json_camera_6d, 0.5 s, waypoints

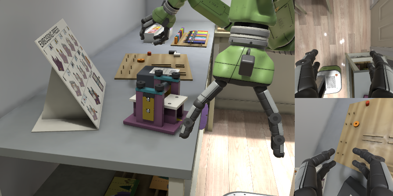R 10 -252 1362, -49 57 66, 87 31 38, 44, tips 18 -30 146, 18 30 146, -18 30 146, -18 -30 147. L 138 65 549, -13 98 16, -96 -17 24, 126, tips 18 74 147, 18 -74 147, -18 -74 147, -18 74 147. Base. Camera 1229, 0 -93 -36
{"right": {"position": [0.010, -0.252, 1.362], "rotation": [-0.015, -0.764, 0.645, 0.870, 0.308, 0.385], "gripper": 0.044, "thumb": [0.018, -0.030, 0.146], "index": [0.018, 0.030, 0.146], "middle": [-0.018, 0.030, 0.146], "ring": [-0.018, -0.030, 0.147]}, "left": {"position": [0.138, 0.065, 0.549], "rotation": [-0.260, 0.121, -0.958, -0.956, -0.170, 0.238], "gripper": 0.126, "thumb": [0.018, 0.074, 0.147], "index": [0.018, -0.074, 0.147], "middle": [-0.018, -0.074, 0.147], "ring": [-0.018, 0.074, 0.147]}, "base": [0.000, 0.000, 0.000]}

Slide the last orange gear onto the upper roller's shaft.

{"right": {"position": [-0.027, -0.251, 1.546], "rotation": [-0.182, -0.960, 0.211, 0.905, -0.080, 0.418], "gripper": 0.044, "thumb": [0.018, -0.030, 0.146], "index": [0.018, 0.030, 0.146], "middle": [-0.018, 0.031, 0.146], "ring": [-0.018, -0.031, 0.146]}, "left": {"position": [0.138, 0.065, 0.549], "rotation": [-0.260, 0.121, -0.958, -0.956, -0.170, 0.239], "gripper": 0.126, "thumb": [0.018, 0.074, 0.147], "index": [0.018, -0.074, 0.147], "middle": [-0.018, -0.074, 0.147], "ring": [-0.018, 0.074, 0.147]}, "base": [0.000, 0.000, 0.000]}
